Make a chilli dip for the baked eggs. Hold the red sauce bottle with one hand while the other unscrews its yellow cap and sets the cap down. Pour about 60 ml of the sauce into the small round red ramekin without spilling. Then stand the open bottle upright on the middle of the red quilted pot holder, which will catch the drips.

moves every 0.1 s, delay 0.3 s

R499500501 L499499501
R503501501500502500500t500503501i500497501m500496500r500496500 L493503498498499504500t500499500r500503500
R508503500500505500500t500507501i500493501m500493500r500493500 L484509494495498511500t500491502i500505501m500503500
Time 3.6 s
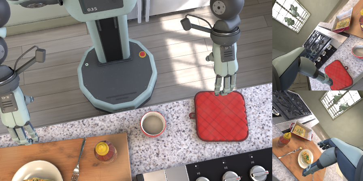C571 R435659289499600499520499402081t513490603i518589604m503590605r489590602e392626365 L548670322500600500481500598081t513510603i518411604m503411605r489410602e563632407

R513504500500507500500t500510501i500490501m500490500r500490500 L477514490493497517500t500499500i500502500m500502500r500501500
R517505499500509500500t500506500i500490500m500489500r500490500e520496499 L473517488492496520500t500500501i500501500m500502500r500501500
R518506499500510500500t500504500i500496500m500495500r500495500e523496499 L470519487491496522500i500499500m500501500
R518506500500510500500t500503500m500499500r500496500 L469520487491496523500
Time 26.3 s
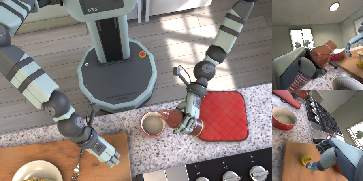C571 R473726278499600500578500438053t512506604i517571605m503571605r489569603e406650339 L526720299436555447479555581040t512483603i517426605m503435605r490432602e584680398

R513484503
R508492502
hold
hold
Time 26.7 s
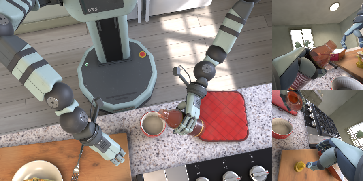C571 R478715279499600500578501437053t512506605i517571605m503572605r489572603e410646341 L526720299436555447479555581040t512483603i517426605m503435605r490432602e584680398

hold
hold
L497504501500498495500
L496509500500496490500
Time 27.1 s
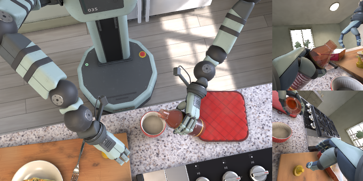C571 R481713279499600500578501437053t512507605i517571605m503572605r489572603e412645342 L526721299436555447479555581040t512483603i517426605m503435605r490432602e584680398

L497511499499497486500t503469490m500512496r500504500
L500509500498499484500
L502509501497499483500
L501508501496500484500
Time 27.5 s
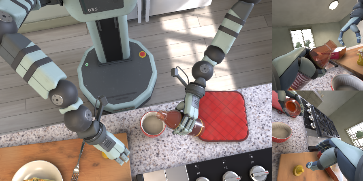C571 R481713279499600500578501437053t512507605i517571605m503572605r489572603e412645342 L526723299441559445481556581040t512483603i517426605m503435605r490432602e584680397

L501508501497500486500t504463486i500521499m501514497r500505500
L500506501497500488500
L500505501498500490500
R498499502 L499504501498500492500t504462485i500520498m500514496r501506499
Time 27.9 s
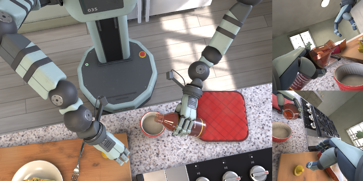C571 R481713279499600500578501437053t512507605i517571605m503572605r489572603e412645342 L527728298456568442492561579040t513483603i517426605m503435605r489432602e583679395

L499501501499500495500
hold
hold
hold
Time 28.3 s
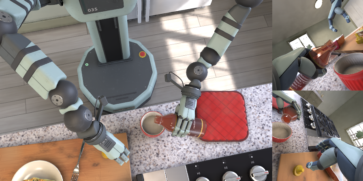C571 R481713279499600500578501438053t512507605i517571605m503572605r489572603e412645342 L528731298465572440501564577038t514483603i517428605m503436606r489433602e582679393

hold
hold
hold
hold
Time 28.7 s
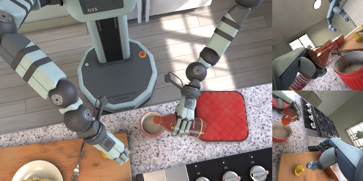C571 R481713279499600500578500437053t512507605i517571605m503572605r489572603e411645342 L528731298467573440502564577037t514483603i517430604m503436605r490434602e582679393

hold
hold
hold
hold
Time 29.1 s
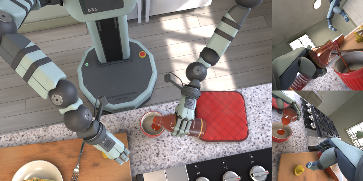C571 R481713279499600500578500437053t512507605i517571605m503572605r489572603e411645342 L528731298466573440502564577037t514483603i517430604m503436605r490434602e582679393

hold
L499500502499500497500
L499502502499500495500
hold
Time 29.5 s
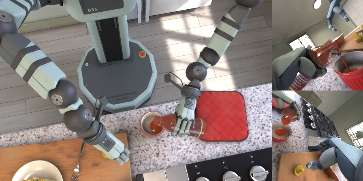C571 R481713279499600500578501437053t512507605i517571605m503572605r489572603e411645342 L528731298466573440502564577037t514483603i517430604m503436605r490434602e582679393

L499499501
L499498501500500499500
hold
hold
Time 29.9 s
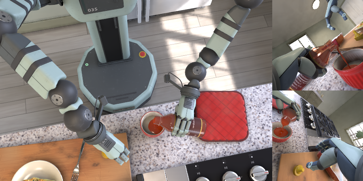C571 R481713279499600500578501437053t512507605i517571605m503572605r489572603e411645342 L528732298469573439505565576037t514483603i517430604m503436605r490434602e582679393

hold
hold
hold
hold
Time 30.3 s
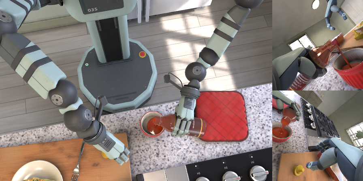C571 R481713279499600500578501437053t512507605i517571605m503572605r489572603e411645342 L528732298470574439505565576037t514483603i517430604m503436605r490434602e582679393

hold
hold
L499498502499500497500
L499498501499500495500
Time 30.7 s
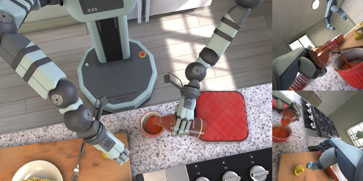C571 R481713279499600500578501437053t512507605i517571605m503572605r489572603e411645342 L528732298470574439505565576037t514483603i517430604m503436605r490434602e582679393

L499498501
hold
hold
hold
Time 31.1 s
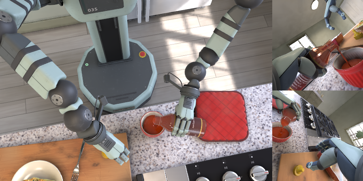C571 R481713279499600500578501437053t512507605i517571605m503572605r489572603e411645342 L528732298472574439507565576037t514483603i517430604m503436605r490434602e582679392

hold
hold
hold
hold
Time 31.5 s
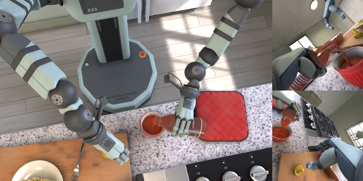C571 R481713279499600500578500437053t512507605i517571605m503572605r489572603e411645342 L528732298473574439507565576037t514483603i517430604m503436605r490434602e581678392

hold
hold
hold
hold
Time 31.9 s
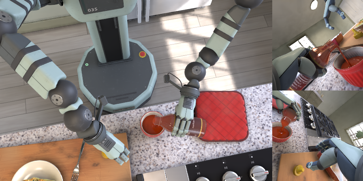C571 R481713279499600500578500437053t512507605i517571605m503572605r489572603e411645342 L528732298473574439507565576037t514483603i517430604m503436605r490434602e582678392

hold
L499498502500500500500
L498495501501500506500
L498491501503500513500
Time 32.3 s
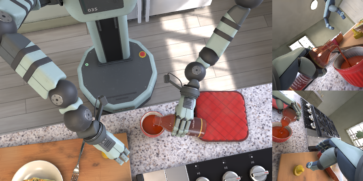C571 R481713279499600500578500437053t512507605i517571605m503572605r489572603e411645342 L528732298473574439507565576037t514483603i517430604m503436605r490434602e582678392

L497487501504500518500
L497485502504500519500
L496485502504500519500
L495486502504500518500
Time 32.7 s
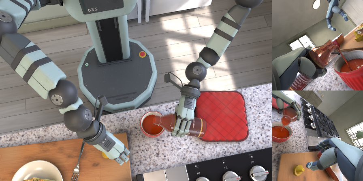C571 R481713279499600500578500437053t512507605i517571605m503572605r489572603e411645342 L528731298466572440502564577037t514483603i517430604m503436605r490434602e582679393

L494484503503499518500
L496483505503499518500
L505482506502497518500
L515482508502496518500
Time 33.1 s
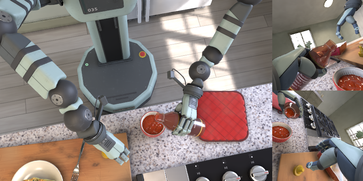C571 R481713279499600500578500437053t512507605i517571605m503572605r489572603e411645342 L526725298447563444484558580037t514483603i517430604m503436605r490434602e583679395

L522485509501495518500
L525488508501495519500
L527492507501495518500
L527493507501495518500
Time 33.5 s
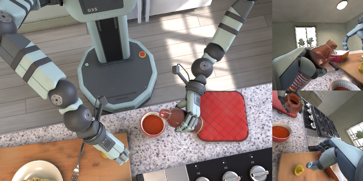C571 R481713279499600500578500437053t512507605i517571605m503572605r489572603e411645342 L528718300434549443467549581037t514483603i517430604m503436605r490434602e585680400

L527494508501495518500
L527495508502495518500
L527496507502495518500
L527496507501495518500
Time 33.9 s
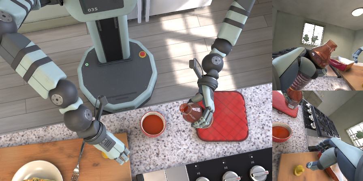C571 R481713279499600500578501438053t512507605i517571605m503572605r489572603e411645342 L539714303427530439450536578037t514483603i517430604m503436605r490434602e587683409

L526497508501495518500
L526498508501495518500
L526500508502495518500
L525503508501496517500
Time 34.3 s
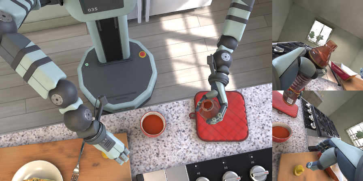C571 R481713279499600500578500437053t512507605i517571605m503572605r489572603e411645342 L551712306426511434437520575037t514483603i517430604m503436605r490434602e589686415

L524511508501497511500
L522518507501499505500
L515520505
L507519503500500500500
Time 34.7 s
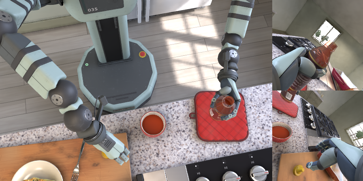C571 R481713279499600500578500437053t512507605i517571605m503572605r489572603e411645342 L562712309430493429429501570037t514483603i517430604m503436605r490434602e589688420

L500511502
L498503501
hold
hold
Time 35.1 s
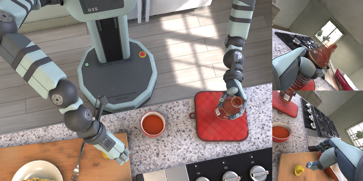C571 R481713279499600500578501437053t512507605i517571605m503572605r489572603e411645342 L569720311431490428428497570037t513483603i517430604m503436605r490433602e589690418

hold
hold
L499501501
L499503501
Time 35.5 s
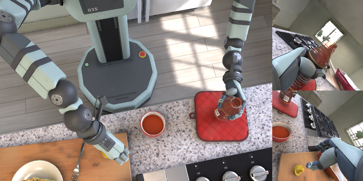C571 R481713279499600500578500437053t512507605i517571605m503572605r489572603e411645342 L569721311431490428428497570037t513483603i517430604m503436605r490433602e589690417

L498504501500500500500
L498504501
L498505501
L499505501
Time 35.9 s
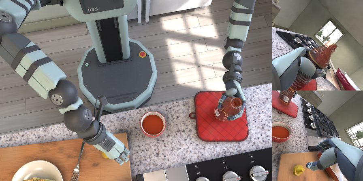C571 R481713279499600500578500437053t512507605i517571605m503572605r489572603e411645342 L570723311431490428428497569037t513483603i517430604m503436605r490433602e589690416

L499498501
hold
hold
hold
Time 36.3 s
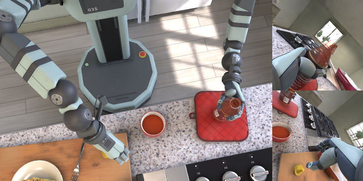C571 R481713279499600500578500437053t512507605i517571605m503572605r489572603e411645342 L569724311431490428428497569037t514483603i518430604m503436605r490434602e588691414

hold
hold
L499499502t502472491i500513499m501510497r500504500
Lt500491498i500504500m500503499r500501500
